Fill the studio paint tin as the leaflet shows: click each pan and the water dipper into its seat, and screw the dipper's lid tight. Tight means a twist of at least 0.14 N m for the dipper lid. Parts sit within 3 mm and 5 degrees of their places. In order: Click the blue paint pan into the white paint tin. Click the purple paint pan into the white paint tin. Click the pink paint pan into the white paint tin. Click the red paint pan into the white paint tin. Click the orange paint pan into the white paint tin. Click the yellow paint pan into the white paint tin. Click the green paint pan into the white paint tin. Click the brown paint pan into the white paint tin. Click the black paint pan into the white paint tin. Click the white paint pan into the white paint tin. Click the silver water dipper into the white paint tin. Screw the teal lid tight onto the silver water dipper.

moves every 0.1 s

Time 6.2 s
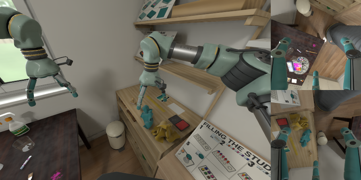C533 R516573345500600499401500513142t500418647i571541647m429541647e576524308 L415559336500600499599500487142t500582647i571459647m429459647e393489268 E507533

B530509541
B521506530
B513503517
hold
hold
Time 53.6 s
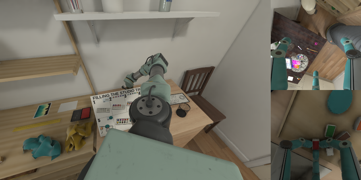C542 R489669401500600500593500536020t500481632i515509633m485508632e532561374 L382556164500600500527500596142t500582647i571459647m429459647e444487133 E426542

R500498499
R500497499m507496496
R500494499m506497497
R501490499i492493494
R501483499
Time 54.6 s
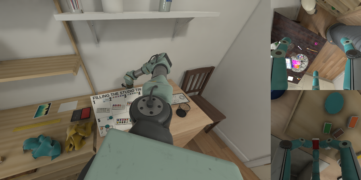C542 R489662401500600500593500536018t500481633i515509633m487507631e537560373 L382556164500600500527500596142t500582647i571459647m429459647e444487133 E426542

hold
hold
R502493499
R506488499500501500500t500507495i493491493m503498499
R517482500501503500500
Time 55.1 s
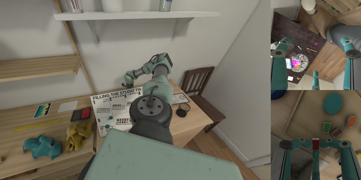C542 R490660401500600500594500535018t500481633i515509632m487507631e538560372 L382556164500600500527500596142t500582647i571459647m429459647e445487132 E426542

R530480502501505500500
R546483504501508501500
R558489505501511501500
R565494505501513501500
R569497506501514501500i494490493m502499499
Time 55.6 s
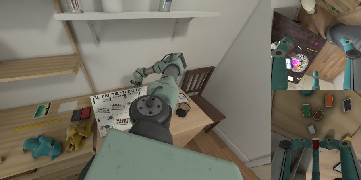C542 R509656403499600502597501523018t500481633i515509632m487507631e553557366 L382556164500600500527500596142t500582647i571459647m429459647e444487133 E426542

R570498506501515502500
R570499507501515502500
R570499506502515502500t500506495i494492494m500500501e534498476
R570499507502514501500t500505496i495494495m499500501e532502476
R570498506502514501500t500506496e530505476
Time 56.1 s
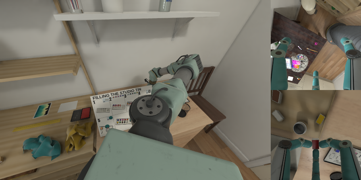C542 R538656407497600504600503502019t500480632i516509632m487508632e567555356 L382556164500600500528500596142t500582647i571459647m429459647e444487133 E426542

R570498506501514502500
R570498506501514502500
R570499506501515502500
R570499507501515502500
R569499506501515502500e512517487
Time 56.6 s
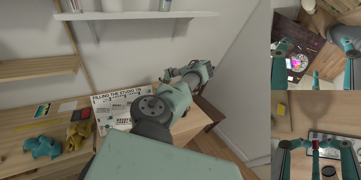C542 R566656409495600506598506481019t500480632i516509632m486508632e576558348 L382556164500600500528500596142t500582647i571459647m429459647e444487133 E426542

R567501506501513502500e508522489
R563504505501512502500
R552513504501510501500
R539521503501507501500
R524526502501504500500
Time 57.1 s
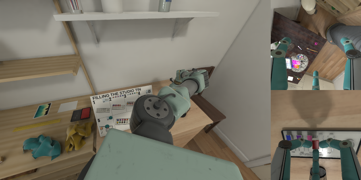C542 R588661412493599508594509467019t500480632i516509632m486508632e576569346 L381556164500600500527500596142t500582647i571459647m429459647e443487133 E426542

R513525501e488534505
R506518500t500507496e491526503
R503510499t500506496i495494496e495518501
hold
R501500499
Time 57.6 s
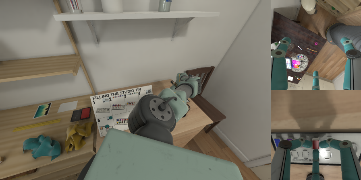C542 R590667412494599508594509466019t500481632i516509632m486508632e573579347 L382556164500600500528500596142t500582647i571459647m429459647e443487133 E426542

hold
hold
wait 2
R501500499
R501501499
R501503499
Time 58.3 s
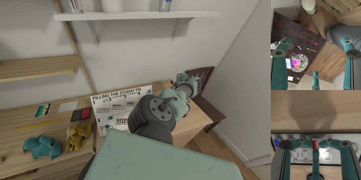C542 R590668412494599508594509466019t500481632i515509632m486508632e573580347 L382556164500600500528500596142t500582647i571459647m429459647e443487133 E426542

R501504499e497510501
R501504498e498510499
R501504497e500510497
R501505497500501500500e498510499
R501508498
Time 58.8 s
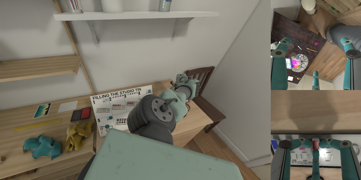C542 R590669412494599508594509466019t500481632i515509632m486508632e572583347 L382556164500600500528500596142t500582647i571459647m429459647e444487133 E426542

R501508498i495492496m500499500
R501507498i494492496m501498499
Rt500507497i493491495m502498498
hold
Rm502499499
hold
R501502499499500500500t500505498i495493496m500500501
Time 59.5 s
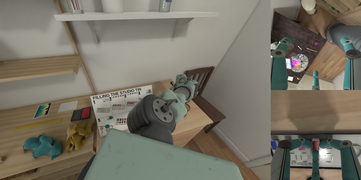C542 R591670413494599509594509466019t500481631i516509631m486507632e571584348 L382556164500600500527500596142t500582647i571459647m429459647e444487134 E426542

R501498499t500504499i496494498m499501501
R501493500t500503500i497495499
R501490500i498496499m499501500
R500487499t500502500i499498499m501500499
R500486499
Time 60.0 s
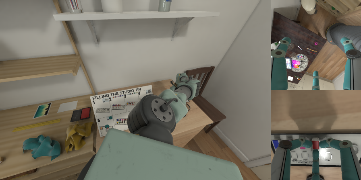C542 R590668412494600508594508466020t500481632i516509632m486508632e572582346 L382556164500600500527500596142t500582647i571459647m429459647e443487133 E426542

R500488498t500501499
hold
hold
hold
hold
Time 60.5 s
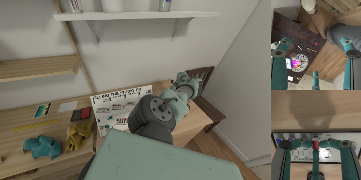C542 R590666412494600508594508466020t500481632i516509632m486508632e574580346 L382556164500600500527500596142t500582647i571459647m429459647e443487133 E426542

Rt500501500
Rt500502499
R501499499t500503499i497497498m502499499
R501500498500500501500
R501502499t500504499i497496498
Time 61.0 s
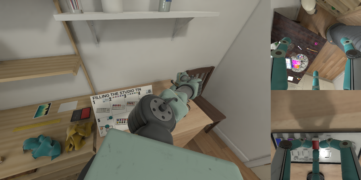C542 R590666412494599508594509466019t500481632i516509632m487507631e574580346 L382556164500600500527500596142t500582647i571459647m429459647e444487133 E426542

Rt500504498i496495497m503499498
R500501499t500505498i495495497m504498498
Rt500505497i494494496
hold
Rm503497498
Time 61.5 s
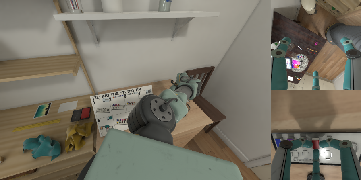C542 R590667412493599508593509466018t500482632i516509633m488507631e573581346 L382556164500600500528500596142t500582647i571459647m429459647e443487133 E426542

R501498499
hold
R501500499500501500500i493494495
R501503497500503500500
R501505496m504497497
Rt500505497
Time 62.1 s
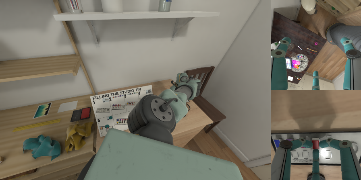C542 R590668411493599508593509464018t500482632i516509633m488507631e573582346 L382556164500600500527500596142t500582647i571459647m429459647e444487133 E426542

R501503498501501500500i492494494
R501503499
R501504498i492493494
R501504497t500506497
R501503497m504497497
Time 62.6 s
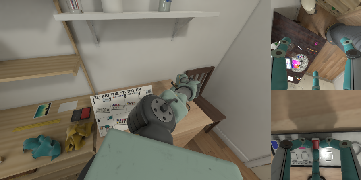C542 R591670411493599509592509463017t500482632i516509633m488507631e573583346 L382556164500600500527500596142t500582647i571459647m429459647e444487133 E426542

R501502497
R501502498i491493493m504496497
hold
hold
hold
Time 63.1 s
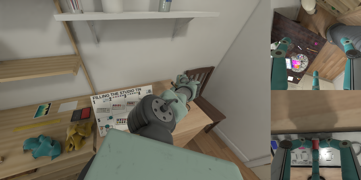C542 R591670411494599509592509463017t500481632i516509632m488506630e573583346 L382556164500600500528500596142t500582647i571459647m429459647e444487133 E426542

R501499499t500505497i493494495m503498498
R501497500t500502499i498498499m501499500
R501495500t500499500i501500500m499500500
Rt500498500i502501500m498501500
Rm499501500
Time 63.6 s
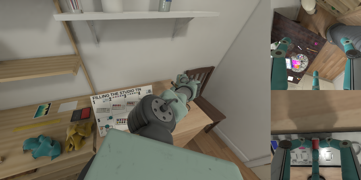C542 R591669411493599508592509463019t500480633i517509632m487506630e573583345 L382556164500600500528500596142t500582647i571459647m429459647e443487133 E426542

R500497499i501501500
Rt500501500m498502501
Rt500501500m497502502
Rm497502502
Rm498502501
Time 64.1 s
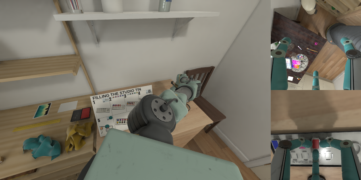C542 R591669411493599508592509463022t500480632i517509633m484508632e573582346 L382556164500600500527500596142t500582647i571459647m429459647e444487133 E426542

Rt500505500i496498500m503499501
hold
Rt500500499i496498500m504498501
Rt500499499i500500499m504498500
Rm505498500
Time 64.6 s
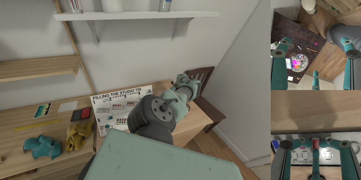C542 R591669411494599509592509463018t500481633i515509633m487507633e573582346 L382556164500600500527500596142t500582647i571459647m429459647e444487133 E426542

R501500499t500504499i496498498m503499498
R501503499t500506497i493496496m504497496
R501507499t500507496i492495495m505496495
R501509499t500508496i492494495m506496495
Ri492493495
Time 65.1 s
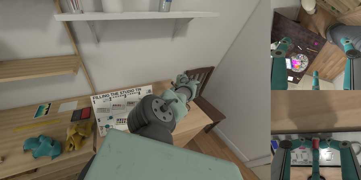C542 R591670412493599509592509463016t500481633i514510632m489506631e572583346 L382556164500600500527500596142t500582647i571459647m429459647e444487134 E426542

Ri492492495
hold
Rt500508496m505497498
hold
R501504501t500507496i493492495m504498498
R501500501t500506497i495492496m502499500
R501496501t500505498i496493497m501500501
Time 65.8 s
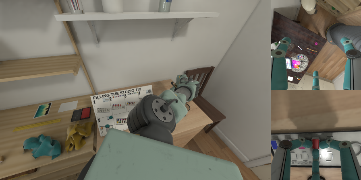C542 R591670412493599509592509463016t500481633i514510632m489506631e572584347 L382556164500600500528500596142t500582647i571459647m429459647e444487134 E426542

R501491501i497494498m500501502
R501488501t500504498i498495498m499501502
R500486500m499501501
R500486499i498496498m501500499
R500489497i498500499m502499498
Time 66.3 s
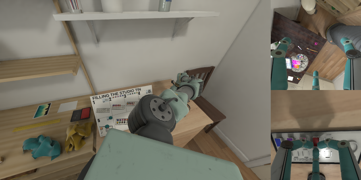C542 R591666411494599509592509463012t500484631i513506631m489506632e574580345 L381556164500600500528500596142t500582647i571459647m429459647e443487133 E426542

R500494498t500501500
Rt500499501i500501501m499500500
Rt500500501i500500501m500500501
hold
Rt500501500i499500500
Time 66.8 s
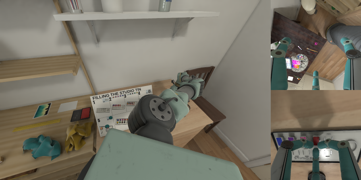C542 R591665411493599508592509463011t500485632i512507632m490506632e575579344 L382556164500600500528500596142t500582647i571459647m429459647e443487133 E426542

Rt500501501i500500501m498501501
R500497499t500496501i505503501m494504501
R499494499t500491501i509505501m490506501
R494489500t500492500m491505500
R484484502500498500500
R471481504499495499500
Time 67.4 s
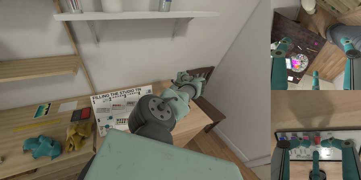C542 R589663412494599508593509463030t500477633i520511633m480512633e576577344 L382556164500600500527500596142t500582647i571459647m429459647e443487133 E426542

R456485507499491499500t500499500e500486504
R444490509499489498500e495490508
R437495511499487498500
R434497512499486498500
R433498511499486498500
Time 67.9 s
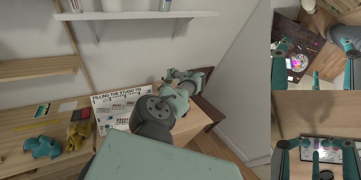C542 R567659416495600506597506477032t500476633i521512633m479512633e574572348 L382556164500600500528500596142t500582647i571459647m429459647e444487133 E426542

R433498511499486498500
R432498511499486498500e471498525
R433498511499486499500
R432498512499486499500
R433498512499485499500
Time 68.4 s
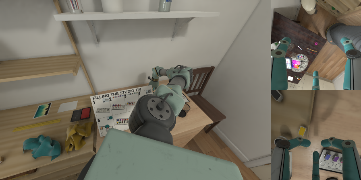C542 R540659421497600504600503497032t500476633i521512633m479512633e562571358 L382556164500600500527500596142t500582647i571459647m429459647e444487133 E426542

R432498512499485498500e454495528
R435498511499486498500e451496528
R445498509499489499500e455494523
R459496507499491499500e457482521
R468497505499493500500e459478518
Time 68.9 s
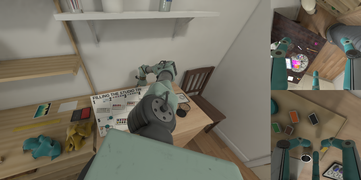C542 R515659426499600501599501515032t500476633i521512633m479512633e544568369 L382556164500600500528500596142t500582647i571459647m429459647e444487132 E426542

R472497504500494500500e460478517
R469500505500494500500e455485514
R461501506500492499500e446490513
R456505507499491499500e441500510
R461509505499492499500
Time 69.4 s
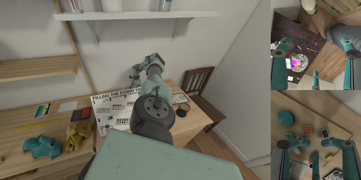C542 R501660429500600501597500526032t500476633i521512633m479512633e525561375 L382556164500600500527500596142t500582647i571459647m429459647e444487132 E426542

R473512502
R486509500
R495504500
hold
R501499499
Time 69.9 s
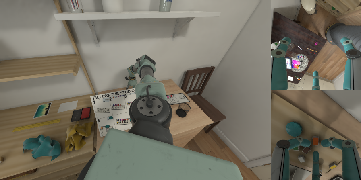C542 R494664430500600500596500529032t500476633i521512633m479512633e515564376 L382556164500600500527500596142t500582647i571459647m429459647e445487132 E426542

hold
hold
hold
R500503499
R500508499
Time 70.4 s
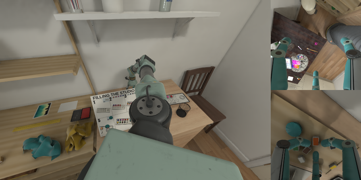C542 R494664430500600500596500529032t500476633i521512633m479512633e515564376 L382556164500600500528500596142t500582647i571459647m429459647e445487132 E426542

R499511499e492513498
R499512499
R500508499501500501500
hold
hold
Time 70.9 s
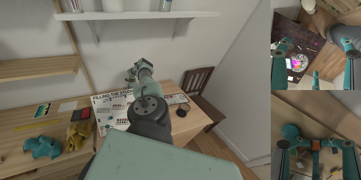C542 R493669430500600500596500529032t500476633i521512633m479512633e513569376 L382556164500600500527500596142t500582647i571459647m429459647e445487132 E426542

hold
hold
Rt500506500i495497500m505498500
hold
Ri495497500m505497500
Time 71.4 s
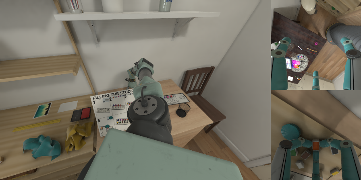C542 R493669430499600500596500529023t500481633i517510633m483510633e513569376 L382556164500600500527500596142t500582647i571459647m429459647e445487132 E426542

Rt500504500i495497500m504497500
Rt500499500i499500500m504497500
Rt500501498i496498497m503498498
Rt500504496i493496494m506497495
Rt500506495i491494493m507496494
hold
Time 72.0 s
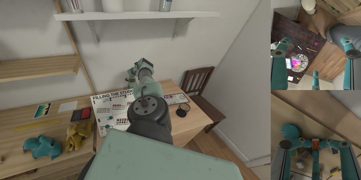C542 R493669430499600500596500529019t500481632i514510632m486508631e513569376 L382556164500600500527500596142t500582647i571459647m429459647e445487132 E426542

R501497498t500506496i492493494m505497497
R501495498
R501492498
R500486499
R500480499i493492494e514493500
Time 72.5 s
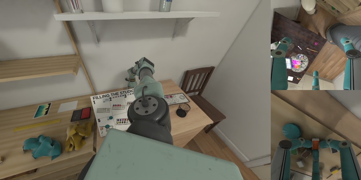C542 R493667430499600500596500529019t500481632i514510632m486508631e515567376 L382556164500600500527500596142t500582647i571459647m429459647e445487132 E426542

R500479499
hold
R501491499
R501496499
hold
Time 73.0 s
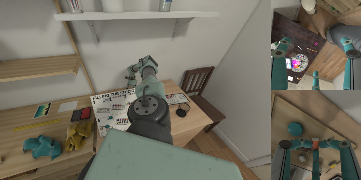C542 R493662430499600500596500529019t500480632i515509632m486508631e519565376 L382556164500600500527500596142t500582647i571459647m429459647e444487132 E426542

Rt500507496i493491494
R501498498
R506495498
R514492497500501500500
R530490494501504500500i493490493m504498498
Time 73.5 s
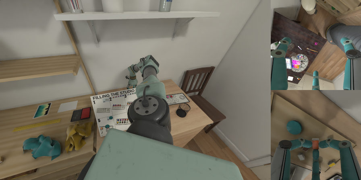C542 R496661430500600500596500529019t500480632i515509633m487508631e521564376 L382556164500600500527500596142t500582647i571459647m429459647e445487132 E426542

R545490492502507501500
R560492490503510501500
R568495489504511501500
R573497488504512501500e551488483
R573498488504512502500i493490493m503498498e549489482
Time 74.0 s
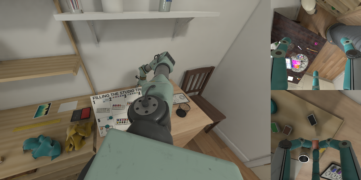C542 R520659426499600505599500515019t500480633i515509633m487508631e540558372 L382556164500600500527500596142t500582647i571459647m429459647e444487132 E426542

R573498488503512502500e547491481
R573499488503512502500e544493479
R574498488503513502500m502498499e542496478
R574498488504513502500e541499477
R574498488504513502500
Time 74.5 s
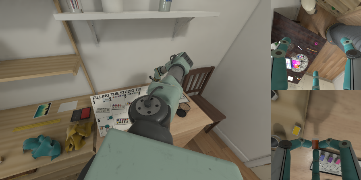C542 R550659422497599510600503498019t500480633i515509632m487508631e558556363 L382556164500600500528500596142t500582647i571459647m429459647e444487133 E426542

R574499488504512502500
R574499488504512502500
R573499488504512502500
R573498488504512503500
R573499488504512503500
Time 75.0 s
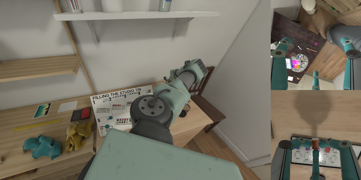C542 R580659418496599516598507481019t500480633i515509632m487507631e572559352 L382556164500600500527500596142t500582647i571459647m429459647e444487133 E426542

R568504489504511503500e520533477
R559510491503509502500e511543481
R543517492502506501500e502545489
R528520494501504500500m501498499e494540496
R514516496e492528500
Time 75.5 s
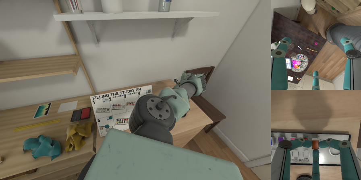C542 R599665415495598520595510471019t500480633i515508632m486507631e575575345 L381556164500600500527500596142t500582647i571459647m429459647e443487133 E426542

R506510498e494518501
hold
R501500499
hold
hold
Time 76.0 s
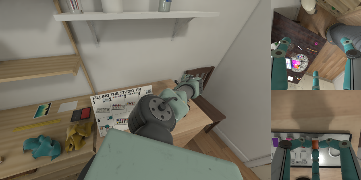C542 R600667414496598520595510470019t500480633i515509632m486507631e574579345 L381556164500600500527500596142t500582647i571459647m429459647e443487133 E426542

Rt500508494m501499500
hold
hold
hold
R500499499500500501500t500506496i495493495m499500500
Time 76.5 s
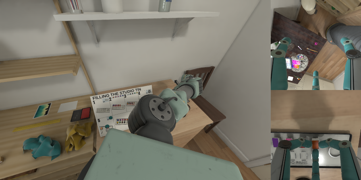C542 R600667414496598520595510470019t500480632i515509632m486507632e574579345 L382556164500600500528500596142t500582647i571459647m429459647e443487133 E426542

hold
hold
Rt500505497i496495497m503500498
R500498499t500504498i497496498m502500499
Rm501500499
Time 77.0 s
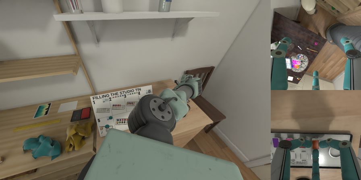C542 R600667414495598520595510470019t500480632i515509633m486507631e574580346 L382556164500600500528500596142t500582647i571459647m429459647e443487133 E426542

Rt500505497i496495496m501499499
R501498498500501500500i495494496m502499498
R501499496500503500500
R502499496500504500500
Rm502498499
